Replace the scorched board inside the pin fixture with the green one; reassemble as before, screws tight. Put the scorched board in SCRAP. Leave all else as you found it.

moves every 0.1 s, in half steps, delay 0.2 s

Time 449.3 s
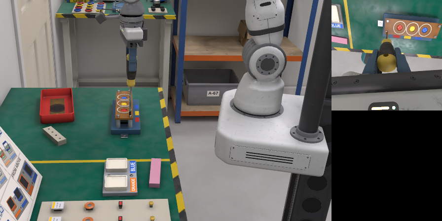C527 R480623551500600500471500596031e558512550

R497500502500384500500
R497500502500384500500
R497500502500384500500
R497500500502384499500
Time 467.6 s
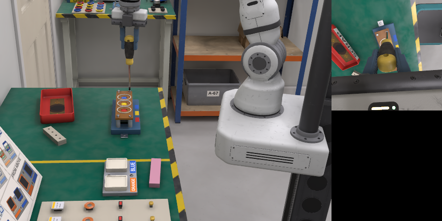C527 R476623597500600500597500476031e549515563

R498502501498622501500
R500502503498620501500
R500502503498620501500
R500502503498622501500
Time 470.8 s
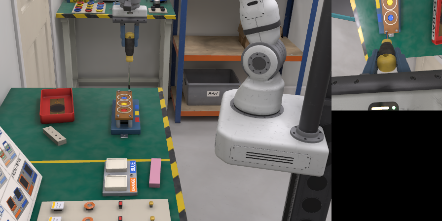C527 R476622599500600500402500482031e549515564

R499500498500384500500
R498498497502384499500
R498498497503382500500
R500500497500382500500
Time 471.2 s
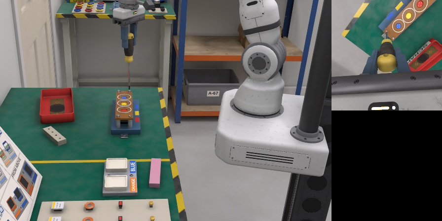C527 R476622599500600500449500414031e549515564

R502500496500384500500
R500500497500384500500
R502498496502384499500
R503500498502384499500
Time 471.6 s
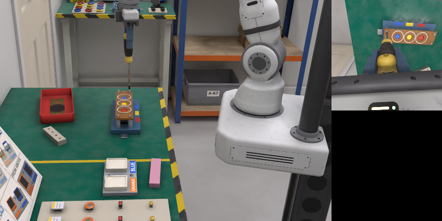C527 R476622598500600500532500405031e549515564

R503502498500382500500
R502504499500390500500
R502508499500432500500
R502510499500474500500
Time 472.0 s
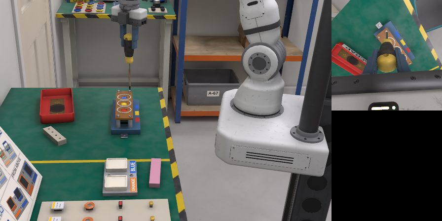C527 R476622597500600500593500462031e549515563

R500508500
hold
hold
R500502500498548501500
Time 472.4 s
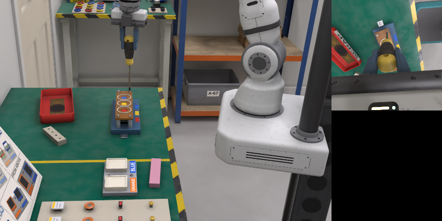C527 R476624597500600500598500482031e548515563

R498504501498596501500
R498504501498616501500
R498504501498618501500
R498504501498620501500
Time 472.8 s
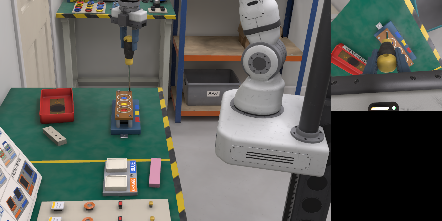C527 R476624597500600500582500442031e548515564

R500504503498620501500
R500504503497618500500
R500504503498618501500
R500504503498620501500
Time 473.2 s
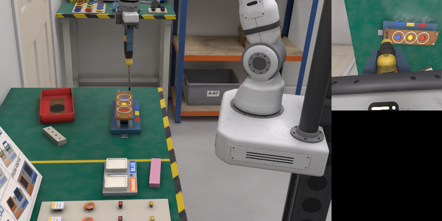C527 R476624598500600501509501400031e548515564

R501504502498620501500
R502504503498618501500
R502504503498618501500
R503504500498618501500
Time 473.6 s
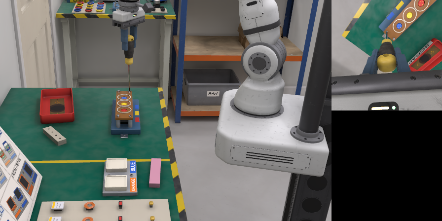C527 R476624599500600501430501428031e548515564

R503504500498620501500
R503504500500620503500
R502504499498618501500
R502504499498618501500
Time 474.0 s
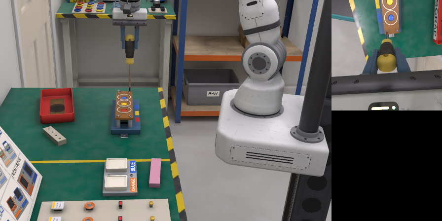C527 R477624599500600500400500506031e548515564

R500504497500618500500
R502504496501620502500
R502504496501620502500
R500504497498618501500
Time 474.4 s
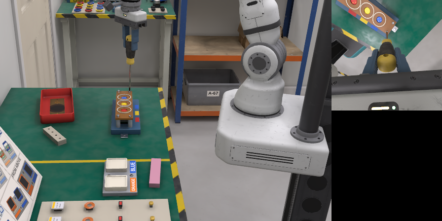C527 R477624598501600500439500579031e548515564

R499504498498610501500
R499496498500572500500
R500490500500520500500
R501488502500458500500
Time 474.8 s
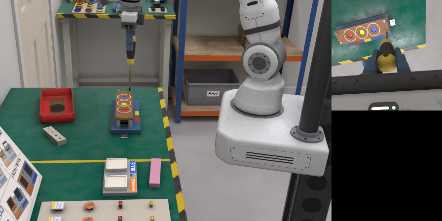C527 R477624598500600500514500599031e549515564

R501492502501410502500
R500498503501388502500
R500500503500384500500
R498500504502384499500
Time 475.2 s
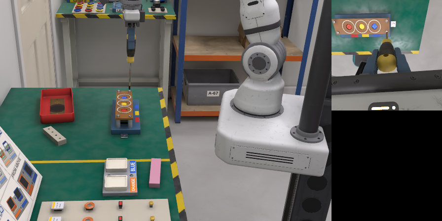C527 R477622598500600500476500597031e550515563

R497500502502384499500
R497500500502384499500
R498498501500384500500
R497498502500382500500
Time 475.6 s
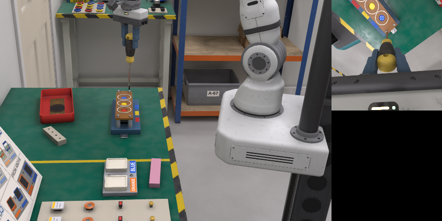C527 R477622599500600500411500545031e549515564

R496500501500382500500
R496500498502384499500
R498498497502384499500
R499498498502384499500
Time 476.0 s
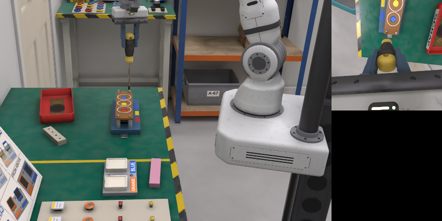C527 R476622599500600500408500462031e549515564

R499500498500384500500
R498500497500382500500
R499500496500382500500
R500500497502384499500
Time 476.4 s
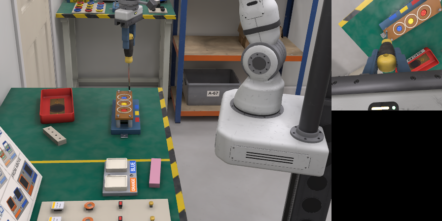C527 R476622598500600500469500405031e548515564

R502500499502384499500
R502498496500384500500
R502498496500384500500
R503502498500384500500
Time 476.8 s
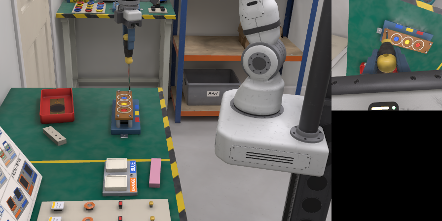C527 R476622598500600500552500414031e548515564

R504504499500390500500
R503508500501430502500
R500510500501474502500
R500508500
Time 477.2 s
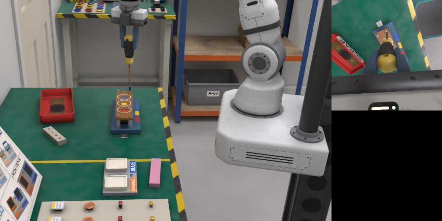C527 R476623597500600500597500477031e549515563

hold
hold
R500506500500548500500
R498506501500596500500
R497506502498616501500
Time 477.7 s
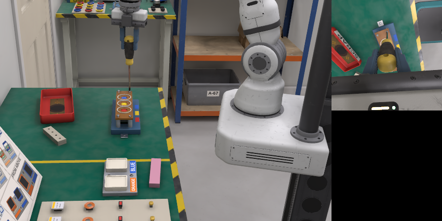C527 R476624597500600500598500482031e548515564

R497506502498618501500
R498506501498620501500
R500506503498620501500
R500506503498618501500
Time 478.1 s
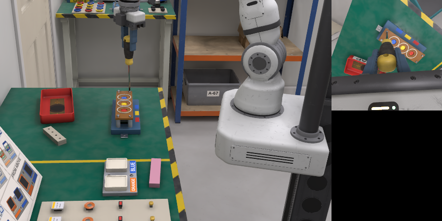C527 R476624598500600500559500419031e548515564

R500506503498618501500
R500506503498620501500
R501506502498620501500
R502506503498620501500
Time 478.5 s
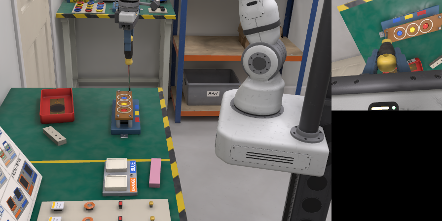C527 R476624598500600501478501403031e548515564

R501506502498618501500
R503506500498618501500
R503506500498620501500
R503506500500620503500
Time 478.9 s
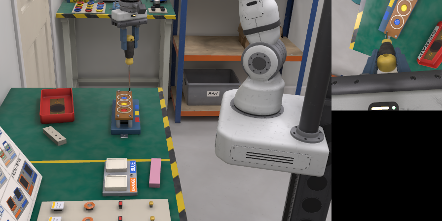C527 R476624599500600500411500454031e548515564

R502506499498618501500
R502506499500618500500
R502506496500620500500
R502506496501620502500
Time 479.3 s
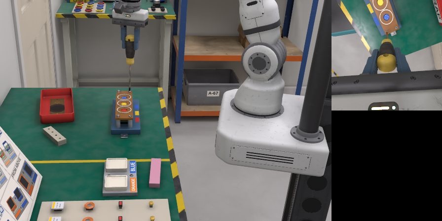C527 R477624599500600500407500537031e548515564

R502506496501618502500
R500506497498618501500
R500504497498612501500
R499498498500572500500
